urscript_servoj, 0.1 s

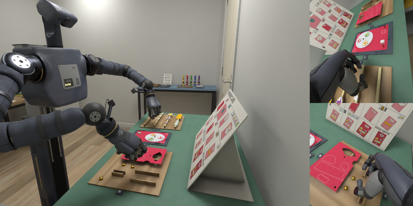R joints 38 52 -45 109 60 -62 39, 521 -183 59, -16 32 -93, 97 20 -9, 17, tips 17 25 106, 17 70 107, 7 44 75, -10 40 66, -21 39 60. L joints 47 77 -68 116 84 -40 -18, 444 274 43, 1 -1 -100, -63 78 -2, 7, tips 17 -31 107, 18 -62 107, 6 -44 74, -10 -40 66, -22 -40 59. Torso joints 677. Camera 798 -727 412, -31 92 -24, 95 31 -2
servoj([0.6566, 0.9027, -0.7913, 1.8961, 1.0392, -1.0775, 0.6751]) # right
rq_move(210) # right
set_thumb([0.017, 0.025, 0.106]) # right
set_index([0.017, 0.070, 0.107]) # right
set_middle([0.007, 0.044, 0.075]) # right
set_ring([-0.010, 0.040, 0.066]) # right
set_little([-0.021, 0.039, 0.060]) # right
servoj([0.8199, 1.3393, -1.1810, 2.0227, 1.4669, -0.6908, -0.3114]) # left
rq_move(236) # left
set_thumb([0.017, -0.031, 0.107]) # left
set_index([0.018, -0.062, 0.107]) # left
set_middle([0.006, -0.044, 0.074]) # left
set_ring([-0.010, -0.040, 0.066]) # left
set_little([-0.022, -0.040, 0.059]) # left
set_torso([0.677])

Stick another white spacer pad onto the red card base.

rq_move(209) # right
set_thumb([0.018, 0.024, 0.106]) # right
set_index([0.017, 0.069, 0.107]) # right
servoj([0.8245, 1.3280, -1.1444, 1.8505, 1.8343, -0.8207, -0.8626]) # left
rq_move(237) # left
set_thumb([0.017, -0.032, 0.107]) # left
set_little([-0.021, -0.039, 0.060]) # left
